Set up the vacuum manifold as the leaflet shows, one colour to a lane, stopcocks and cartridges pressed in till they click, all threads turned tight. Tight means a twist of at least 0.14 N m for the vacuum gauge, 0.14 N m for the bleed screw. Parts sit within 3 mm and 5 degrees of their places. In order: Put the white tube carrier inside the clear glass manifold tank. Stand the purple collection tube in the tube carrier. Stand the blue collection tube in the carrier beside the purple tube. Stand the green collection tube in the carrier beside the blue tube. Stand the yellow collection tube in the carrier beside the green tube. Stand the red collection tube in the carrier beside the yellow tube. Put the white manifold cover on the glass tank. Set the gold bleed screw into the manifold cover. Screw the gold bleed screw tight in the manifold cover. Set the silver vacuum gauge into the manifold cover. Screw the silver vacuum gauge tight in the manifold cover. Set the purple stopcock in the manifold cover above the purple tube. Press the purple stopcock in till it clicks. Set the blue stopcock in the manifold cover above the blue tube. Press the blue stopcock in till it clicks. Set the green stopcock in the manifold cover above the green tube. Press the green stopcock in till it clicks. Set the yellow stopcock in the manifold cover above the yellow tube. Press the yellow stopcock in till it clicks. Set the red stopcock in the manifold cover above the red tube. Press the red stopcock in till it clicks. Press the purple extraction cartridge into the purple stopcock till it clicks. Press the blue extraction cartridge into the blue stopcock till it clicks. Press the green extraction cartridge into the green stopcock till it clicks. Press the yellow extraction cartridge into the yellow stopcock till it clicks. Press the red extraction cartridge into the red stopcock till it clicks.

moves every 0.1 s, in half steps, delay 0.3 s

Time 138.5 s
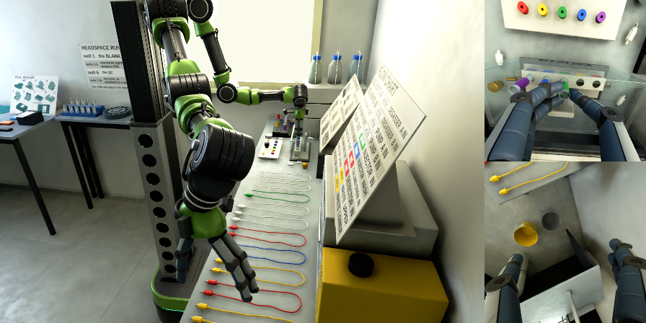C527 R487605346514595471586474456126t500425646i512574647m488574647e467549437 L568659632500600500520500598006t500513645i512489646m488491647e478598624

L497496503
L494494505
L491494509
L490496511
hold
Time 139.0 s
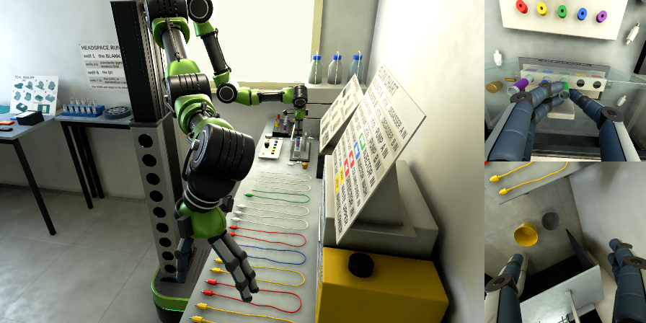C527 R487605346514595471586474456126t500425646i512574647m488574647e467549437 L568659632501600500520500598006t500513645i512489646m488491647e478598624

L494498507501500502500
L496498502
L496498495
L496498491
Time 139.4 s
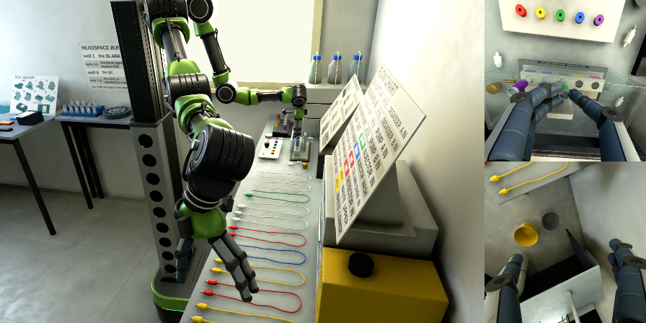C527 R487605346514595471586474456126t500425646i512574647m488574647e467549437 L567659633501600500520500598006t500513645i512489646m488491647e477598625

L495498489t500494498i500504499
hold
hold
L497500503
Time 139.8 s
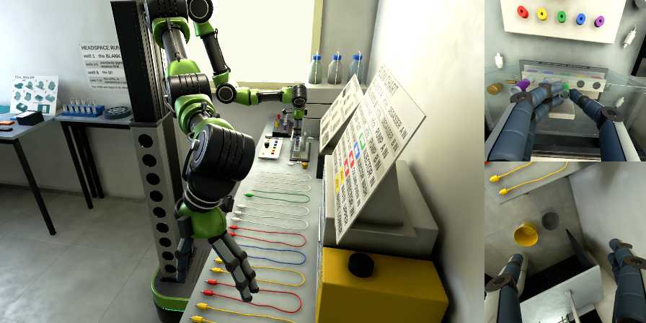C527 R487605346514595471586474456126t500425646i512574647m488574647e467549437 L567658633500600500520500598006t500513645i512489646m488491647e477598624

L500500509
L501500513
L501500513
hold
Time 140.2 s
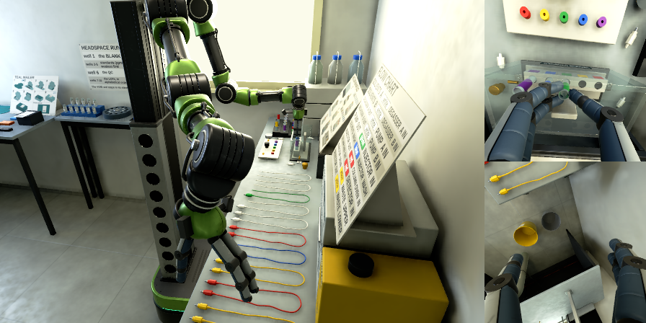C527 R487605346514595471586474456126t500425646i512574647m488574647e467549437 L566658632500600500520500598006t500513645i512489647m488491647e477598624

hold
L501498502
L504498498
L503498497
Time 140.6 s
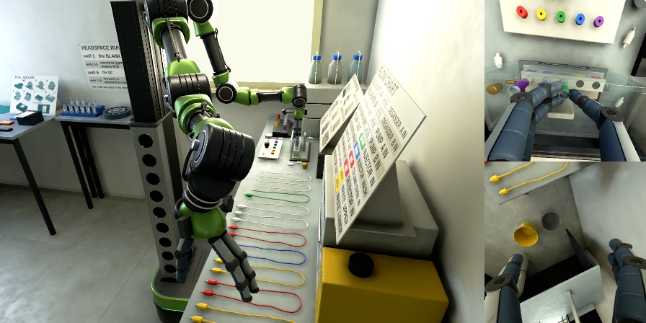C527 R487605346514595471586474456126t500425646i512574647m488574647e467549437 L567659633500600500520500598006t500513645i512489647m488491647e477598625

hold
hold
hold
hold
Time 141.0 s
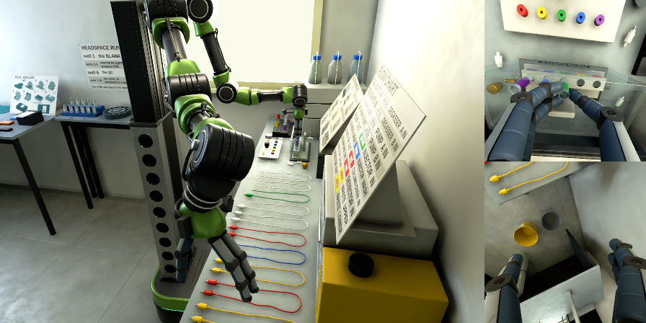C527 R487605346514595471586474456126t500425646i512574647m488574647e467549437 L567658633500600500520500598006t500513645i512489647m488491647e478598624

L498496501
L500492500
L499492498
hold
L500496500
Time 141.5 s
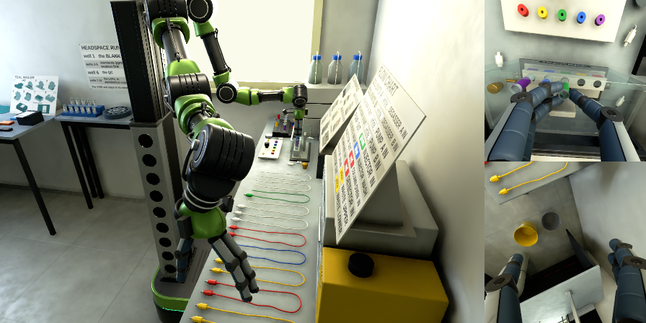C527 R487605346514595471586474456126t500425646i512574647m488574647e467549437 L567658632500600500520500598006t500513645i512489647m488491647e478598624

Li500506498
hold
hold
hold
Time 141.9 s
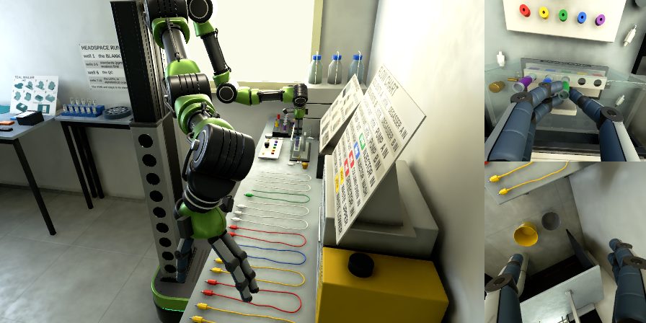C527 R487605346514595471586474456126t500425646i512574647m488574647e467549437 L568657632500600500520500598006t500513645i512489647m488491647e478598624

L499500498
hold
L501500497
hold
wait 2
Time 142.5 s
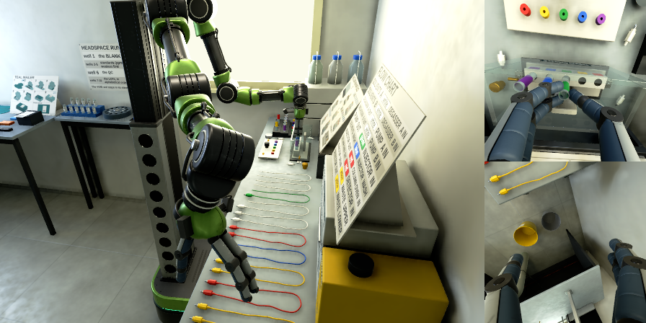C527 R487605346514595471586474456126t500425646i512574647m488574647e467549437 L568657632500600500520500598005t500513645i512489647m488491647e478598624

hold
L497500499
L498500496
hold
hold
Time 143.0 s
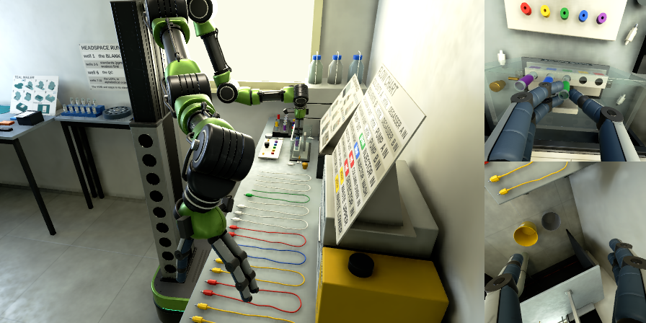C527 R487605346514595471586474456126t500425646i512574647m488574647e467549437 L568657631500600500520500598005t500513645i512489647m488491647e479598624

hold
hold
L499500503
hold
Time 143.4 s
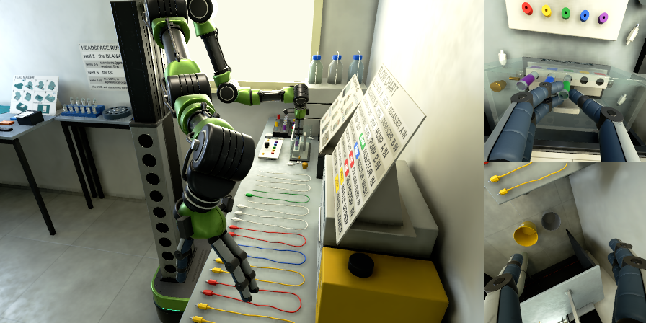C527 R487605346514595471586474456126t500425646i512574647m488574647e467549437 L568657631500600500520500598005t500513645i512489647m488491647e479598624

hold
L500500500
L502500499
hold
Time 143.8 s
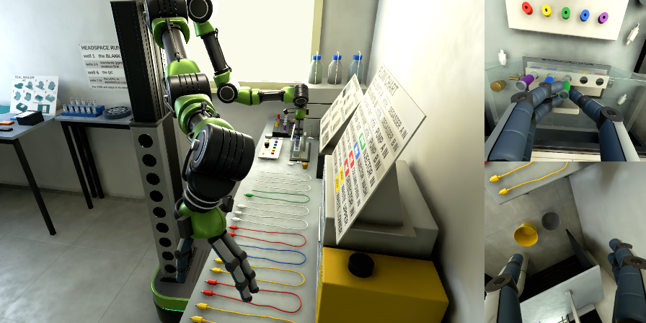C527 R487605346514595471586474456126t500425646i512574647m488574647e467549437 L568658631500600500520500598005t500513645i512489647m488491647e479597624

hold
hold
hold
L495498509
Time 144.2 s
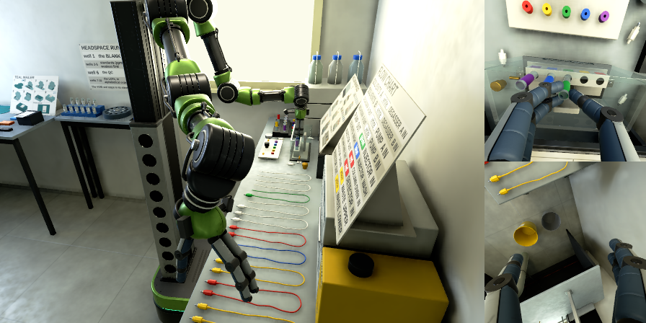C527 R487605346514595471586474456126t500425646i512574647m488574647e467549437 L569658630500600500520500598005t500513645i512489647m488491647e479597624

L491500513
L491504515
L492508510
L496508506
L497508503
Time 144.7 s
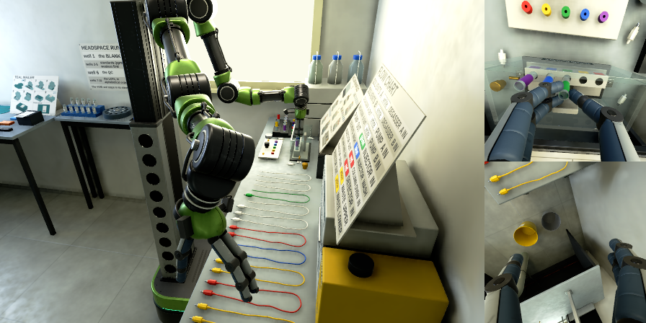C527 R487605346514595471586474456126t500425646i512574647m488574647e467549437 L568658631500600500520500598005t500513645i512489647m488491647e479598624

hold
hold
hold
hold
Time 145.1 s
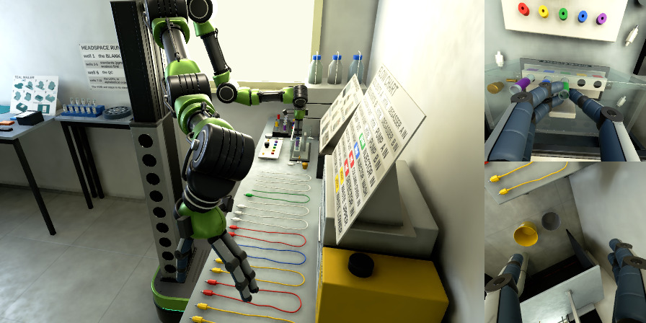C527 R487605346514595471586474456126t500425646i512574647m488574647e467549437 L568659632500600500520500598005t500513645i512489647m488491647e478598624

Lt500497499i500503499m500502499
Lt500501500i500501500m500501500
Lt500502500i500498500m500498500
Lt500503500i500497500m500497500
Li500497500m500497500
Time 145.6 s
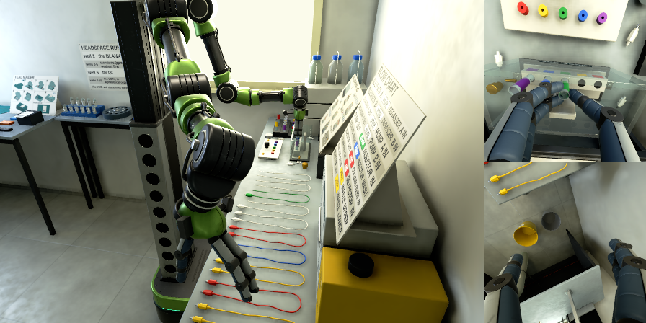C527 R487605346514595471586474456126t500425646i512574647m488574647e467549437 L568659632500600500520500598006t500513645i512489647m488491647e478598624

hold
Lt500499500i500498500m500496500
Lt500499500
Li500500499
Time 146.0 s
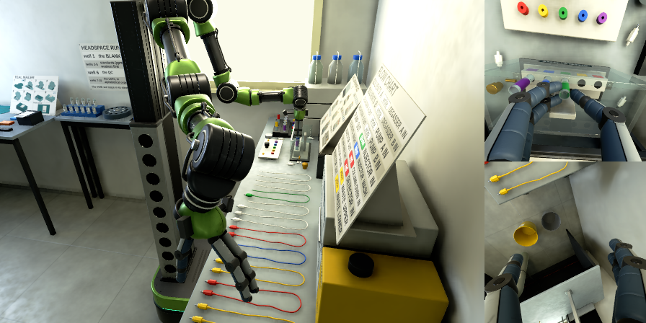C527 R487605346514595471586474456126t500425646i512574647m488574647e467549437 L568659632500600500520500598011t500516645i512486647m488488647e478598624

Lm500499499
hold
hold
hold
L500484504t500506500i500494500m500495500
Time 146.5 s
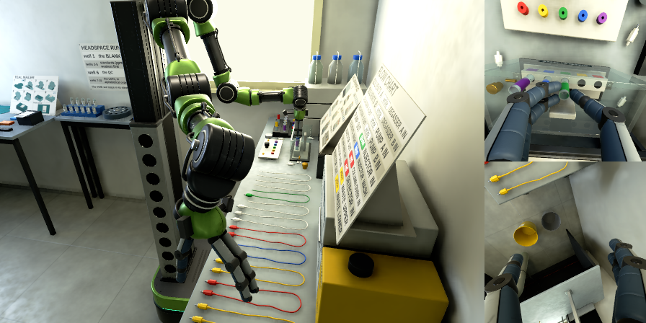C527 R487605346514595471586474456126t500425646i512574647m488574647e467549437 L568659632500600500520500598012t500515645i512486646m488485646e478598624

L498464510499498498500
L490440527499490498500
L477424550500482500500
L463422583500470500500
L452428610500462500500
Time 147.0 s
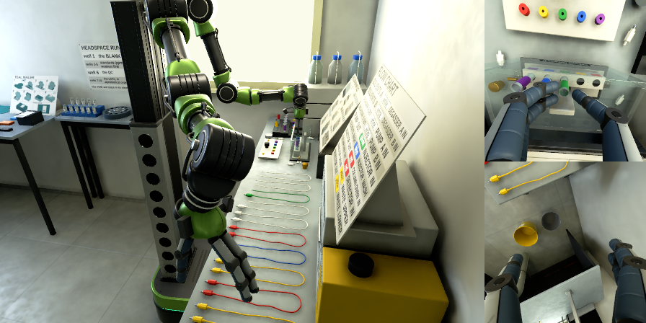C527 R487605346514595471586474456126t500425646i512574647m488574647e467549437 L568655633500600500519500598022t500520645i512481646m488481646e478598624

L444448632500454500500
L440468642500450500500
L440486647501446502500
L438500648501446502500
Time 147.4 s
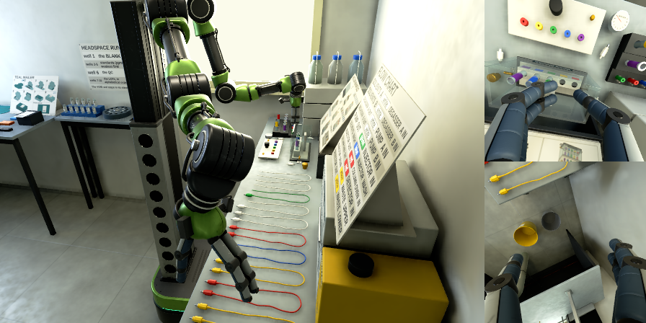C527 R487605346514595471586474456126t500425646i512574647m488574647e467549437 L561643648501600500501500600024t500521645i512480646m488481646e475599627

L439514645501446502500
L442526641500448500500
L452540619500456500500
L462548595502466499500
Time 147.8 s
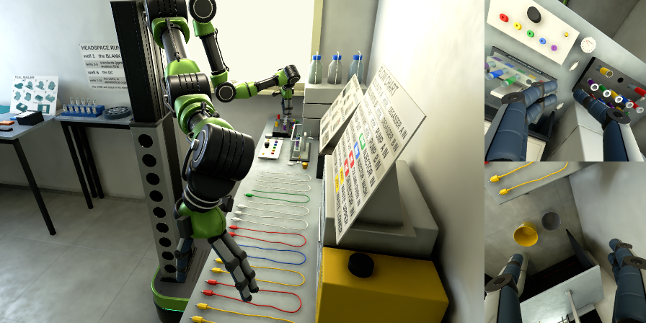C527 R487605346514595471586474456126t500425646i512574647m488574647e467549437 L551642671500600499472501596024t500521645i512480646m488480646e474599632

L473548561503478501500
L484542536
L491532518
L495524509500498500500
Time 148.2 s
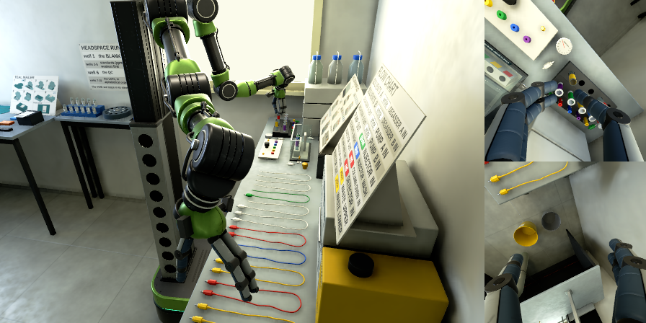C527 R487605346514595471586474456126t500425646i512574647m488574647e467548437 L545649687501600499452501588024t500521645i512480646m488480646e474598636

L497516503
hold
hold
hold
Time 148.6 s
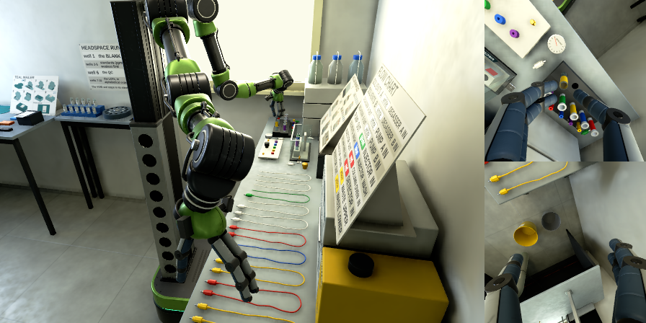C527 R487605346514595471586474456126t500425646i512574647m488574647e467548437 L544654689500600500450500586024t500521645i512480646m488480646e475598636

hold
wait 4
L496514502
L496528502
L498540501
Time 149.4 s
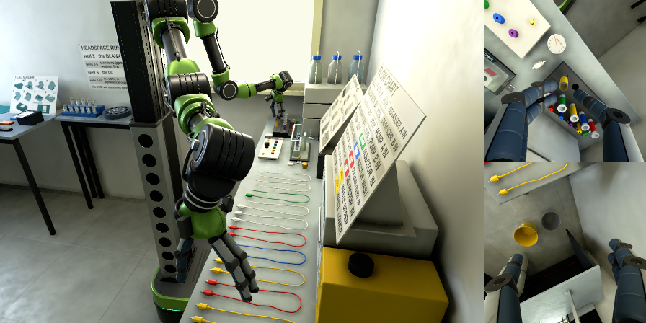C527 R487605346514595471586474456126t500425646i512574647m488574647e467548437 L544654689500600500450500586024t500521645i512480646m488480646e475598636

L498542501
L499530503
hold
hold
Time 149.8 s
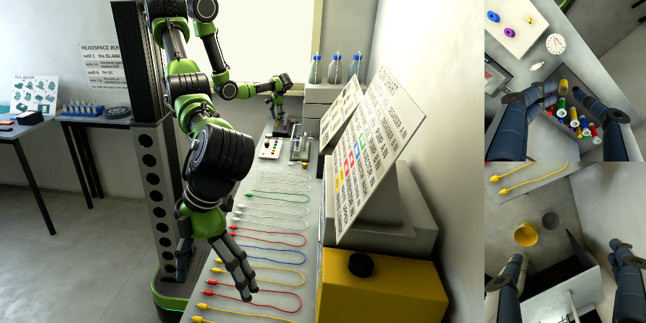C527 R487605346514595471586474456126t500425646i512574647m488574647e467548437 L543659689500600500450500586024t500521645i512480646m488480646e475598636

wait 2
Lt500495500i500504500m500504500
hold
Lt500495500i500504500m500504500
Lt500495500i500504500m500504500
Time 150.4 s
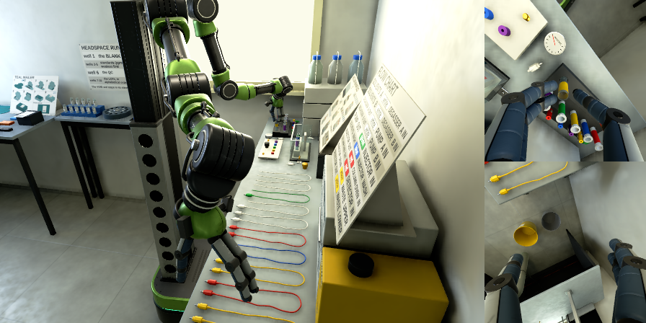C527 R487605346514595471586474456126t500425646i512574647m488574647e467548437 L543661689500600500450500586023t500521645i512480646m488481646e475598636

Lt500495500i500504500m500504500
Lt500495500i500504500m500504500
Lt500495500i500504500m500504500
Lt500499500i500505500m500499500
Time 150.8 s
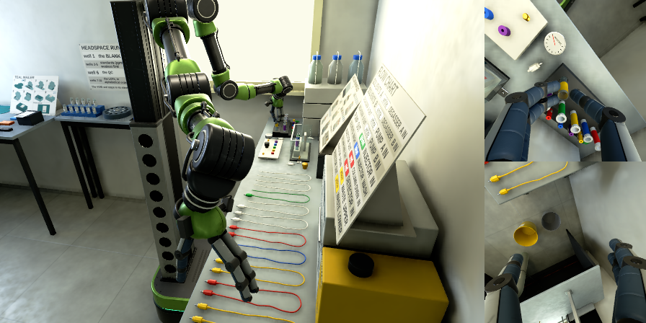C527 R487605346514595471586474456126t500425646i512574647m488574647e467548437 L543661689500600500450500586013t500515645i512485646m488485646e475598636

Lt500501500
Lt500496498i500501499m500503499
Lt500493497i500502498m500505498
Lt500494498i500500499m500504499
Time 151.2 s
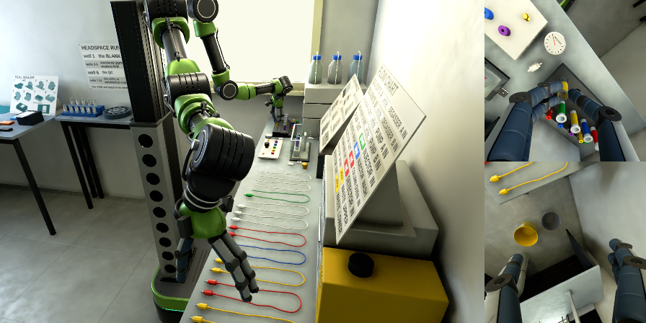C527 R487605346514595471586474456126t500425646i512574647m488574647e467548437 L543661689500600500450500586008t500512646i512488647m488486647e475598636

Lt500496499i500501499
Lt500497499i500502499
Li500503499
hold
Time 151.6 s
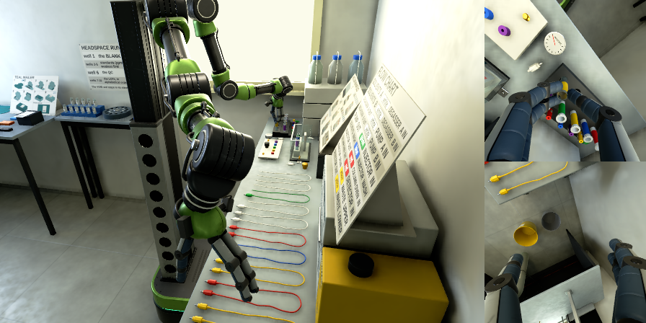C527 R487605346514595471586474456126t500425646i512574647m488574647e467548437 L543661689500600500450500586006t500511645i512488646m488487647e475598636

Lm500504499
Lt500496499
L499498503
L499484503
L501462502
L499432498500502500500t500496498
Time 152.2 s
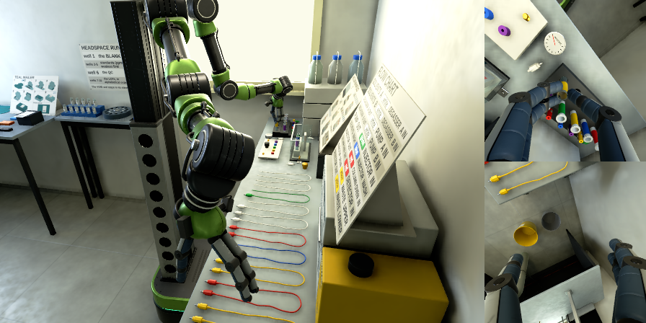C527 R487605346514595471586474456126t500425646i512574647m488574647e467548437 L543661689500600500450500586006t500511645i512488646m488487647e475598636

L498406490498504501500
L510388469500514500500
L528382447500524500500m500505498
L546392419500538500500i500504499
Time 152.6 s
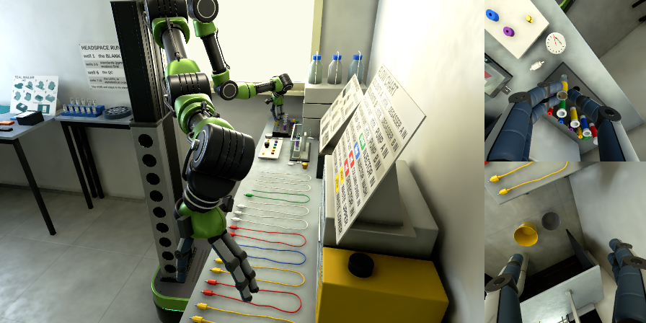C527 R487605346514595471586474456126t500425646i512574647m488574647e467548437 L544657689500600500450500587006t500511646i512488646m488487647e475598636

L558410396498548501500t500496498
L564434376496556502500
L569454367496560500500t500495498i500503499
L573470363495562498500
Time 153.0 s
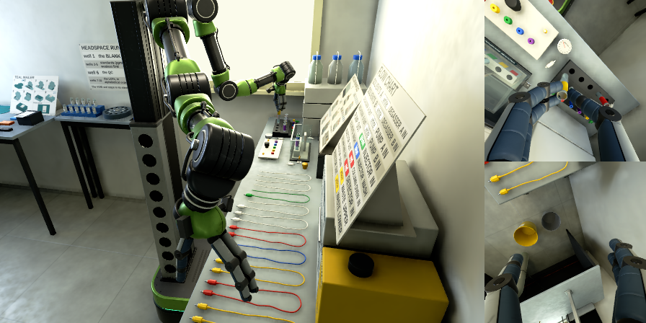C527 R487605346514595471586474456126t500425646i512574647m488574647e467548437 L549637680500600500463500593006t500511645i512488646m488487647e476598634

L574484364494560496500
L569512378496554495500
L560542397497546497500
L541572431497532497500
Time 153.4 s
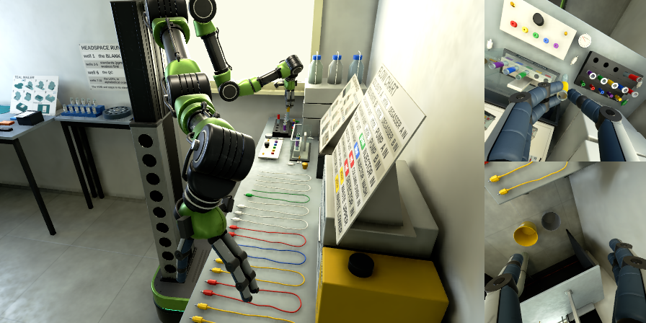C527 R487605346514595471586474456126t500425646i512574647m488574647e467549437 L560629659500600499494501600006t500511645i512488646m488487646e480597630

L520586462497518499500
L503582488498508501500
L495566498
L493546503
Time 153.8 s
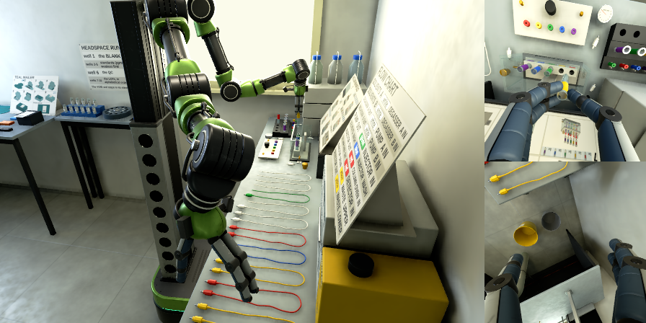C527 R487605346514595471586474456126t500425646i512574647m488574647e467549437 L570636643500600497519503598006t500511645i512488646m488487646e481597627

L493532503
L497518503
hold
hold
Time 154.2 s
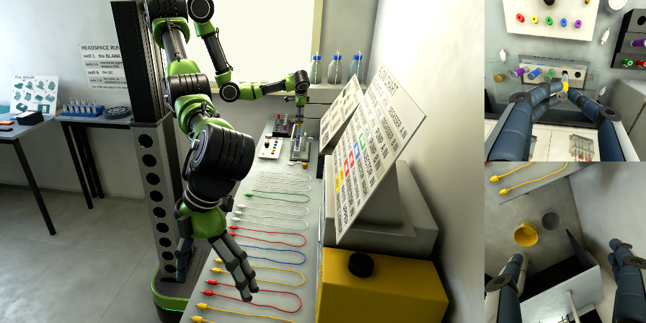C527 R487605346514595471586474456126t500425646i512574647m488574647e467549437 L570646642499600497521503598006t500511645i512488646m488487646e480597627

hold
hold
hold
hold
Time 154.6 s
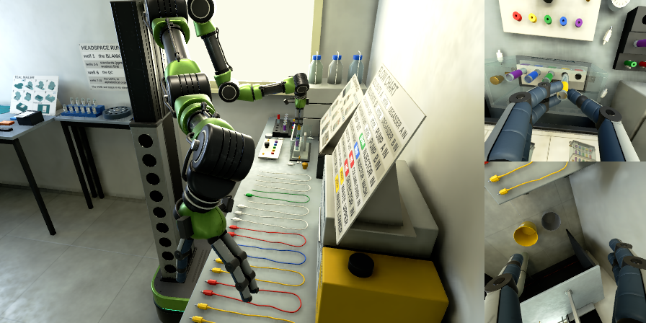C527 R487605346514595471586474456126t500425646i512574647m488574647e467549437 L570648642500600497521503598006t500511645i512488646m488487646e480597627

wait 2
L497508499
L498516496
L498528496t500496499m500506498
L497536499
L496544502503500501500
L495546504504500500500
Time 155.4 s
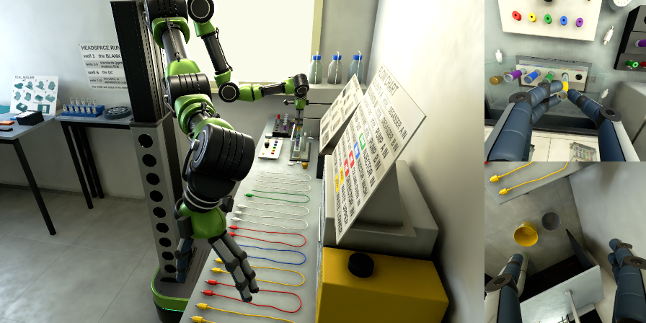C527 R487605346514595471586474456126t500425646i512574647m488574647e467549437 L570650641500600497521503598006t500511645i512488646m488487646e480597627

L497540503506500499500
L497530503
L497518503
hold
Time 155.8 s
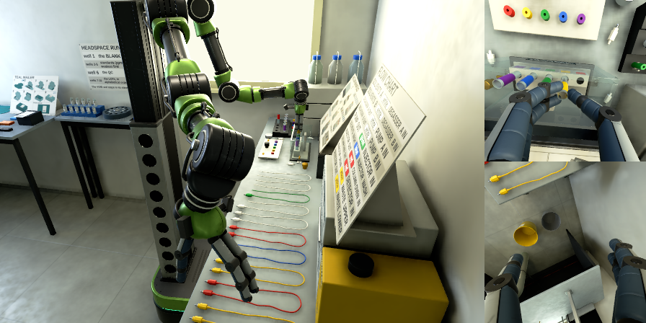C527 R487605346514595471586474456126t500425646i512574647m488574647e467549437 L569657641499600499521501598006t500511645i512488646m488488646e480597626

hold
hold
Lt500497499m500504499
L498500501t500499500i500501500m500501500
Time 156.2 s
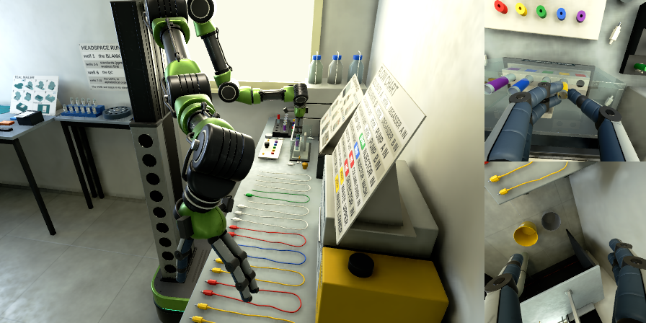C527 R487605346514595471586474456126t500425646i512574647m488574647e467549437 L569659642500600500521500598006t500511645i512488646m488488646e479597626

Lt500501500i500499500m500499500
Lt500502500i500498500m500498500
Lt500502500i500497500m500498500
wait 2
Lt500502500i500501500
Li500501500m500501500
hold
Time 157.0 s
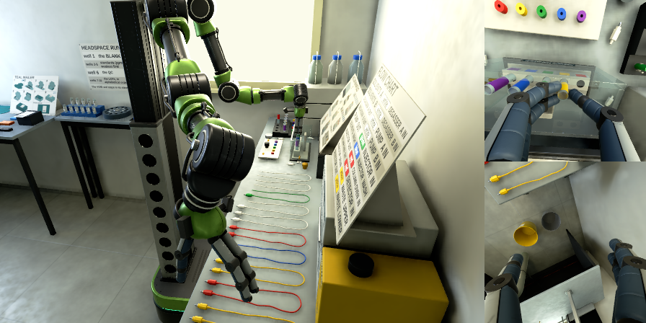C527 R487605346514595471586474456126t500425646i512574647m488574647e467549437 L569659641500600500521500598011t500514646i512485646m488485647e479597626

Li500499500
Li500499500
hold
hold
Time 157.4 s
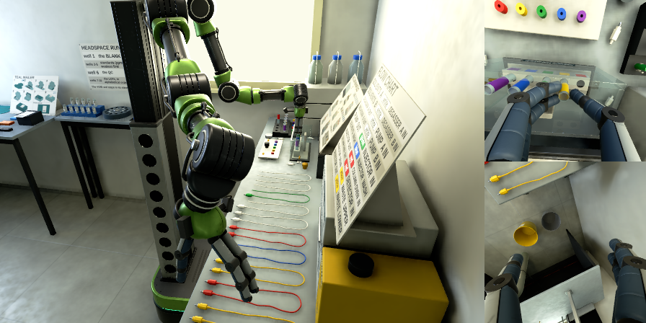C527 R487605346514595471586474456126t500425646i512574647m488574647e467549437 L569659641500600500521500598012t500515646i512486646m488486647e479597626

hold
L500482504t500506500i500495500m500494500
L501464506499498498500
L497434521500492500500i500495500
L486410542500486500500
L478396572500476500500
L472394597500468500500
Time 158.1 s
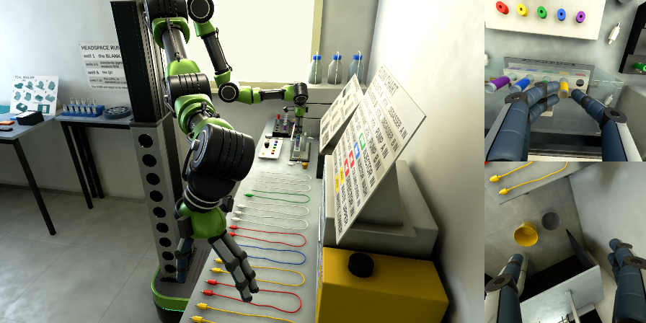C527 R487605346514595471586474456126t500425646i512574647m488574647e467549437 L570656642500600500520500598021t500520646i512482646m488482647e479597626

L468414621500460500500
L464436638500454500500
L461462650501448502500
L460480657501446502500
